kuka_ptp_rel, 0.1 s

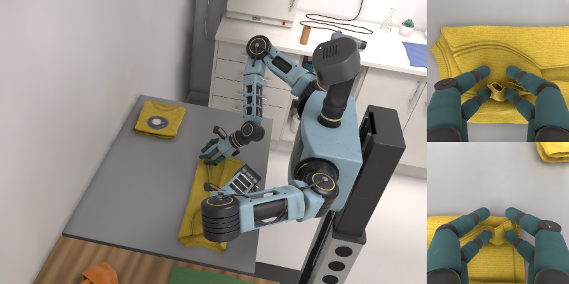R joints 109 40 -147 141 -164 71 36, 416 -170 40, 70 1 -72, 1 -100 0, 20, tips 19 -18 131, 19 18 131, -19 18 131, -19 -18 131. L joints 97 39 -123 142 -134 76 23, 344 115 39, 40 0 -91, 1 -100 0, 20, tips 19 18 131, 19 -18 131, -19 -18 131, -19 18 131. Torso joints 711. Base. Camera 274 1063 1152, 8 -76 -64, -98 -18 10

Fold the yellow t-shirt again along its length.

R: PTP_REL {A1 -0.30, A2 0.79, A3 0.16, A4 0.18, A5 -0.31, A6 0.09, A7 -0.61}
R: GRIP(25.7)
R: SET_thumb({thumb_x 0.0, thumb_y -2.5, thumb_z 0.0})
R: SET_index({index_x 0.0, index_y 1.8, index_z 0.1})
R: SET_middle({middle_x 0.0, middle_y 1.4, middle_z 0.2})
R: SET_ring({ring_x 0.0, ring_y -1.5, ring_z 0.2})
L: PTP_REL {A1 -0.07, A2 -0.01, A3 0.10, A4 -0.10, A5 0.46, A6 -0.22, A7 -0.16}
L: GRIP(26.0)
L: SET_thumb({thumb_x 0.0, thumb_y 2.1, thumb_z 0.0})
L: SET_index({index_x 0.0, index_y -1.7, index_z 0.1})
L: SET_middle({middle_x 0.0, middle_y -1.9, middle_z 0.2})
L: SET_ring({ring_x 0.0, ring_y 1.6, ring_z 0.1})
